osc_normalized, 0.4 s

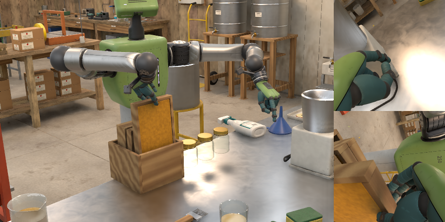R 469 -187 1169, -11 55 -83, -99 -16 2, 21, tips 14 22 125, 22 57 126, 3 60 126, -13 57 121, -27 54 109. L 571 282 1043, -2 -13 -99, -100 -8 3, 0, tips 33 -78 94, 29 -110 121, 5 -40 64, -10 -38 59, -22 -37 55. Camera 1857 -992 1626, -81 51 -30, 54 84 -4

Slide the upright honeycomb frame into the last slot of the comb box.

[0.072, 0.008, -0.343, -0.007, 0.098, 0.001, 0.86, 0.000, 0.000, 0.000, 0.000, 0.000, 0.000, 0.000, 0.000, 0.000, 0.000, 0.000, 0.000, 0.000, 0.000, 0.000, 0.000, 0.000, 0.000, 0.000, 0.000, 0.000, 1.00, 0.000, 0.000, 0.000, 0.000, 0.000, 0.000, 0.000, 0.000, 0.000, 0.000, 0.000, 0.000, 0.000, 0.000, 0.000]
